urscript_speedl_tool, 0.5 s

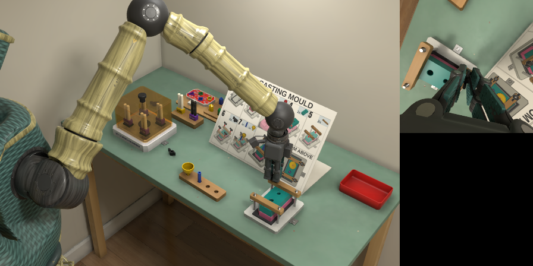R 237 1128 1268, 0 100 1, 40 -1 91, 13. Base. Camera 1230, 0 60 80, 100 0 0

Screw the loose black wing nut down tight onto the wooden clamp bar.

speedl(in_tool([0.000, 0.000, 0.001, 0.00, 0.00, 2.19]), a=5)
rq_move(255)
set_base([0.000, 0.000, 0.000])
